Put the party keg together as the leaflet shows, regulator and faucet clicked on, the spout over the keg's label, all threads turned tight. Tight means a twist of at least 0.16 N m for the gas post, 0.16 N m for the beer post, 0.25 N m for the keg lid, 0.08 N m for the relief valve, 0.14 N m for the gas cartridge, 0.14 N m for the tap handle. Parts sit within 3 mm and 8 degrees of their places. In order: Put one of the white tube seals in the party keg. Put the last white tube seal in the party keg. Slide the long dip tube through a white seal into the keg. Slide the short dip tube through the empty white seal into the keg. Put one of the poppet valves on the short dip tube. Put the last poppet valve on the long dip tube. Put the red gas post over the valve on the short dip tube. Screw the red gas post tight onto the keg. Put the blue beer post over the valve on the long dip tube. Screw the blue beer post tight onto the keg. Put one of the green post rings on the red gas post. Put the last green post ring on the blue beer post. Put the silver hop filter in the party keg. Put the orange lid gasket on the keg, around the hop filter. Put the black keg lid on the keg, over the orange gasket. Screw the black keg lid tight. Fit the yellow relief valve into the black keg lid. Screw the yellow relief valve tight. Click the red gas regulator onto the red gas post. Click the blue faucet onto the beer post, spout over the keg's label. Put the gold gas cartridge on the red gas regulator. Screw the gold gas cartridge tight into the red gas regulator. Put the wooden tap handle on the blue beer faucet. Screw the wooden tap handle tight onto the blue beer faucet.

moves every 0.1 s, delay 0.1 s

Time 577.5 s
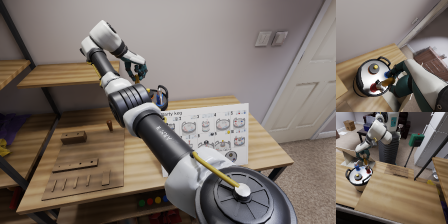C539 R466586419499600501585500553013t509533624i524561625m506562626r490542556l478542551e477563336 E444538

Rt500497500i500503500m500504500
Ri500503500
hold
Rt501498500i499500500r500500501l500500501
Rt503498500i499500500m500499500r500500504l500498504
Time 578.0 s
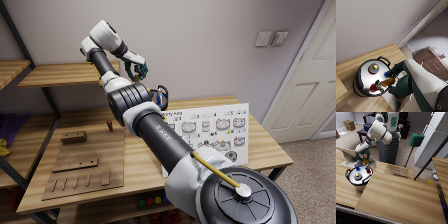C539 R466586420499600500585500553020t509530624i525564625m507566626r490542556l478542551e477562336 E444538

Rt504498500i500501500r500501505l500499503
Rt504499501r500499506l501498505
Rt503500501r500499503l500500503
Rr500500502l500500503
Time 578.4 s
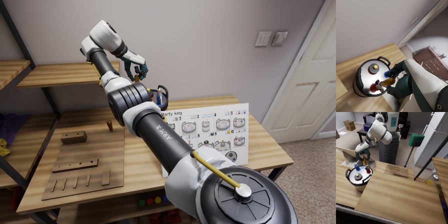C539 R466586420499600500585500552022t514528624i524565625m507565626r490541562l478540556e477562336 E444538

Rr500500502l500500502
R501495497t501497500i499503501m500503500
R501484497r500500502
R500473497t501494500i500506500m500506500r500500502l501500501
R498468496501498500500t500493500i500507500m500507500
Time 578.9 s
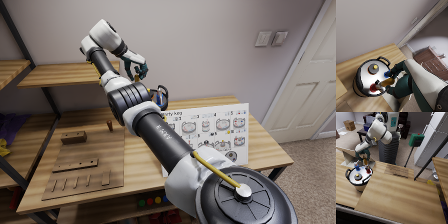C539 R466583419499600500585500552027t515526625i523568626m507568626r490541564l478540558e477558336 E444538

R495471493501494499500r500499501
R487479488501487499500l500499501
R479490483501482499500
R472503479501479499500
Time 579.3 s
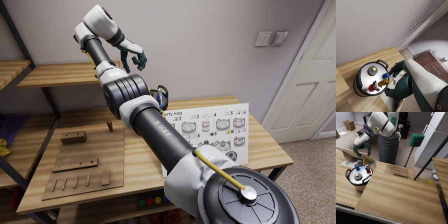C539 R464574418500600501581499559039t515520625i524574626m507574626r490540566l479540559e475557335 E444538

R469513478501478498500
R468523479501478498500
R468530481502479499500
R468538484502479499500
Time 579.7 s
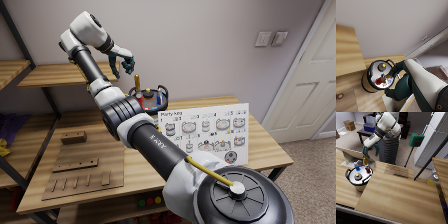C539 R452578411502600503561497579039t515520625i524574626m507574626r490540566l478539560e473572331 E444538

R469543486502479499500
R470548489502479499500
R471551492502478500500
R473553495502478500500
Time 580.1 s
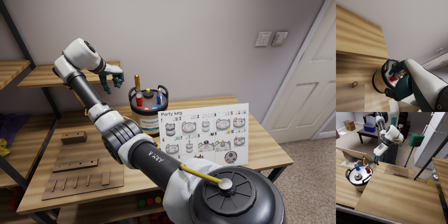C539 R440595406502600506537494593039t515520625i524574626m507574626r490540566l478539560e473588324 E444538

R475555499502478500500
R477554503503479500500
R480554507503479500500
R483550512503479501500
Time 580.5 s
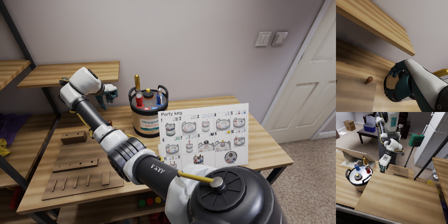C539 R430616406501600509508491599039t515520625i524574626m507574626r490540566l478539560e476599319 E444538

R486547515503479501500
R490542517503480501500
R494536516503483501500
R497528512502488501500
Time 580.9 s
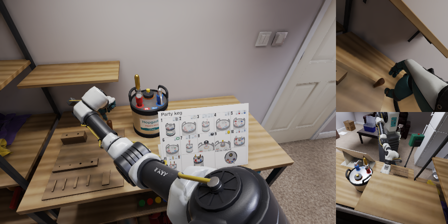C539 R424635411497599512481488597039t515520625i524574626m507574626r490540566l478539560e479602319 E444538

R499520507501492501500
R500509503
R501502500
hold
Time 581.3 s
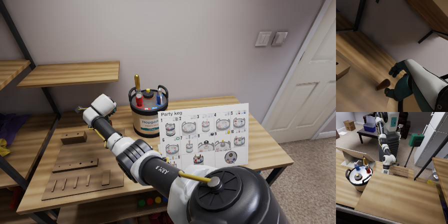C539 R423645415495599512469487594039t515520625i524574626m507574626r490540566l478539560e480601321 E444538

hold
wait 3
R501497500
hold
hold
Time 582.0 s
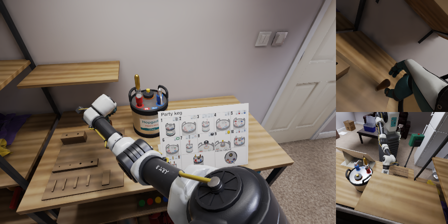C539 R423645415495599513469486594039t515520625i524574626m507574626r490540566l478539560e480601321 E444538

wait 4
R500506498
R500513498
R499518498
R500515498
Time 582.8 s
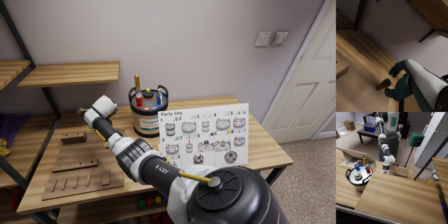C539 R423647415495599513469487594039t515520625i524574626m507574626r490540566l478539560e480601321 E444538

R500509498
hold
hold
R501498498t500508500i500493500m500493500
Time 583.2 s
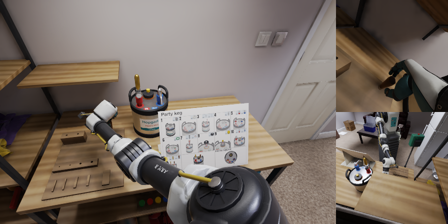C539 R423652415495599513469486594039t515520625i524574626m507574626r490540566l478539560e479600321 E444538

Rt500514500i500487500m500487500
Ri500486500m500487500
Rt501504499i500497499m500498499
Rt501508497i499498498m499498498r500501498l500501498
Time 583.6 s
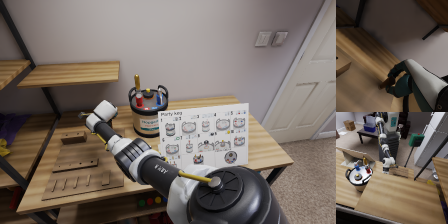C539 R423652415495599513469486594021t514528626i524564627m507564627r490540566l478539560e479600321 E444538

Rt501511496i499498498r500500497l501500497
Ri499496499m500496499l501501497
Rt500508498i499495499r500500497l501501497
Rr500500497
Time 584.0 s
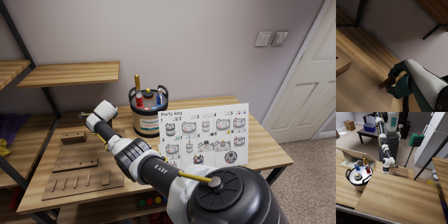C539 R423652415495599513469486594021t515530624i524566625m506566626r490540563l479540557e479600321 E444538

Rm500495498l500500498
Rr500500497l500500498
hold
R501492498i500495499r500501497l500501498
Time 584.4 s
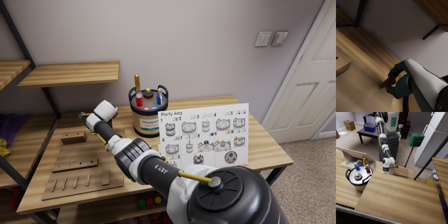C539 R423652415495599513469486594021t515529624i523565625m506565625r490540559l479540554e479600321 E444538

R502481497
R506470493
R513462487500501500500r499501498l500501498
R521458481500502500500
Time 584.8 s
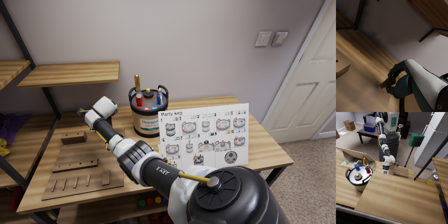C539 R424645414495599513469486594021t515529624i524565625m507565625r490541558l479541552e481602320 E444538

R528455478500503500500
R534455477500504500500r500502499
R539456477500504500500
R542458479500505500500
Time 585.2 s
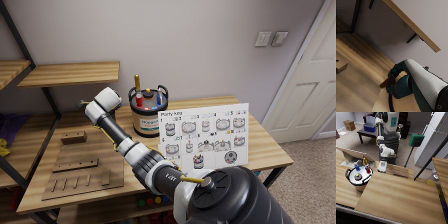C539 R435629406495599513473486595021t515529624i524565625m507565625r490542556l478542551e491611318 E444538

R545459482499505500500
R547460486499506499500
R549461491499506499500
R549461497500507499500
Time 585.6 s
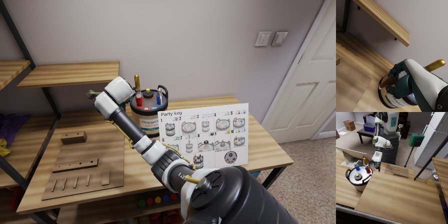C539 R452615400496599514480486597021t515529624i524565625m507565625r490543556l478542551e505614322 E444538

R549460504500507500500
R547460510500506500500
R545459516500506500500
R542459521499506500500
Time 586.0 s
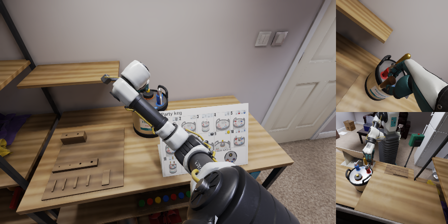C539 R470601403497599514488486598021t515529624i524565625m507565625r490543556l478542551e523607331 E444538

R538458526499507500500
R534458530500506500500
R529461531500506500500
R525464532501505499500
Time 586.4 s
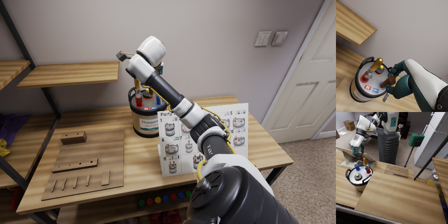C539 R484586413498599513496487599021t515529624i524565625m507565625r490543556l478542551e534592340 E444538

R519474527500505499500
R513485521501504499500
R507500511501503500500
R503508504
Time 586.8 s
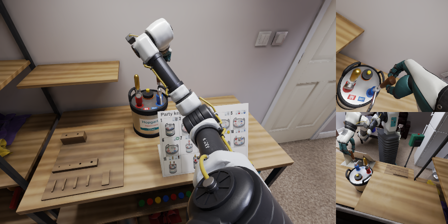C539 R491577424499599513502487599021t515529624i524565625m507565625r490543556l478542551e528585344 E444538

R501508499
hold
hold
hold
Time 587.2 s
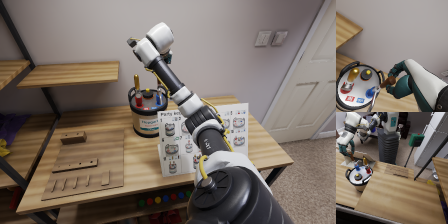C539 R491580424499599514502486599021t515529624i524565625m507565625r490543556l478542551e530586343 E444538

hold
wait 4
R500499498
R500500498499500500500
R500502499
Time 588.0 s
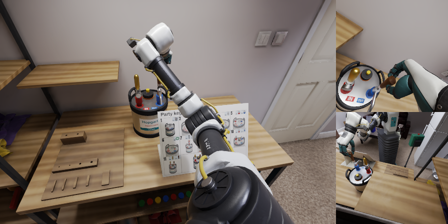C539 R491580424499599514502486599021t515529624i524565625m507565625r490543556l478542551e530586343 E444538

R500502499499500500500
R500503499499500500500
R500502499
R500503499
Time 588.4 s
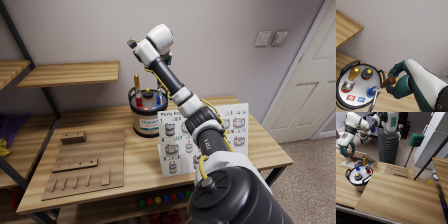C539 R491582424499599512502488599021t515529624i524565625m507565625r490543556l478542551e530586343 E444538

R500503498
R500503498
R501502498
R501502499
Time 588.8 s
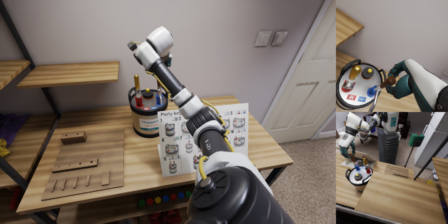C539 R491584424499599512502488599021t515529624i524565625m507565625r490543556l478542551e531587343 E444538

R500503499
R500503498
R500497498
hold
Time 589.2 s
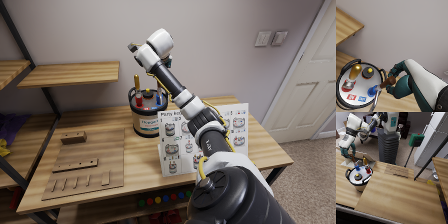C539 R491585424499599512502488599021t515529624i524564625m507565625r490543556l478542551e532587343 E444538

hold
hold
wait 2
R500498499500508500500
R500498499500517500500t502510498i499495499
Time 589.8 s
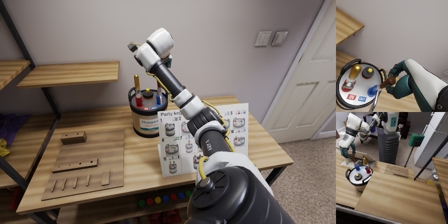C539 R491585424499599512502488599021t515529624i524564625m507565625r490543556l478542551e532587343 E444538

R499498498500522500500
R499498498500522500500
R500498499500522500500
R500498499500522500500
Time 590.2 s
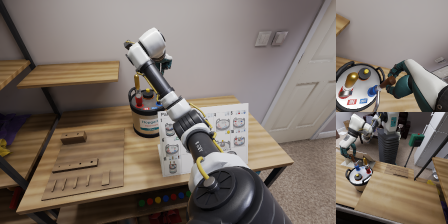C539 R491585424502599512526488596021t515529624i524564626m507565625r490543556l478542551e519590342 E444538

R500498499500522499500
R500498499500522499500
R500498499500523499500
R500498498501521500500t501508498i499496499m500497499
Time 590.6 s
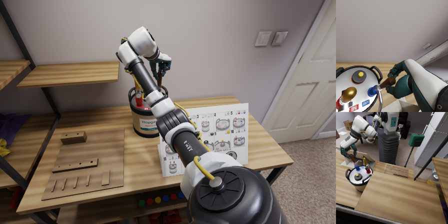C539 R491585425505599510553489584021t515529624i524564626m507565625r490543556l478542551e506587341 E444538

R500498498501514500500t500503500i500499500m500499500
Rt500499500i500501500m500501500
Rt501497500i500503500m500503500
R500498498500500500500t501495500i500505500m500505500
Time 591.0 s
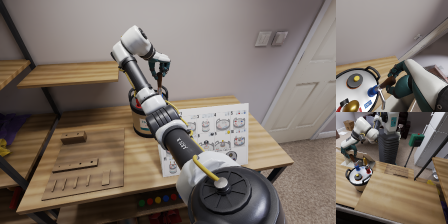C539 R491585424507599509568488572022t514528625i524565626m507566625r490543556l478542551e499584341 E444538

Rt501493500i500508500m500507500r500498504l500498504
Rt500495500i500506500m500504500l500499503
Ri500503500r500498507l501498506
Rr500500504l500499503
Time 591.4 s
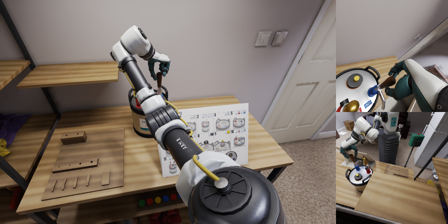C539 R491585424507599509568488572036t515521625i524573626m507572625r490541559l478541554e499584341 E444538

Rr500500503l500500503
R501498498500499500500r500500502l500500502
R501498498500492500500r500500502
R501498498499484500500r500500502l501500502
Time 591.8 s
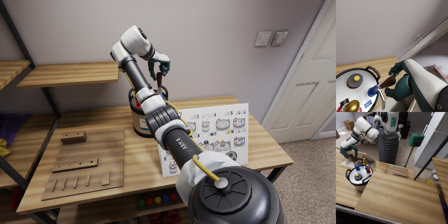C539 R491585424507599509568488572037t515521625i524573626m507572625r490541563l478540557e499584341 E444538

R501498498499479499500r500500502
R502497498498478499500l501500501
R501497498499478499500r500499501l500499501
R501497499499478500500
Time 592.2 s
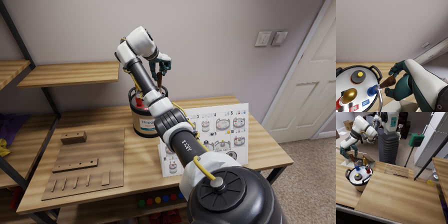C539 R491585424506599509549489586037t515521625i524573626m507572625r490541565l479540559e507588341 E444538

R500498498499478500500
R501498498498478500500
R501498498498478500500
R501497499499478500500
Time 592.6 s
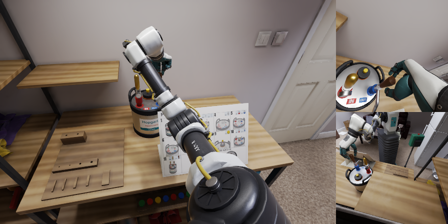C539 R491585424504600509522491597037t515521625i524573626m507572625r490540566l478539560e518589342 E444538

R500497498499478500500
R500497498499478500500
R500498498498478500500
R501497499498479500500
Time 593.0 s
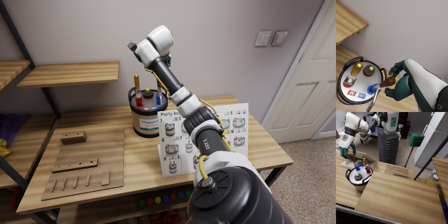C539 R491585424502600508493493599037t515521625i524573626m507572625r490540566l478539560e531586343 E444538

R501498499499479500500
R500497499499478500500
R500498499499478500500
R500497499498478500500
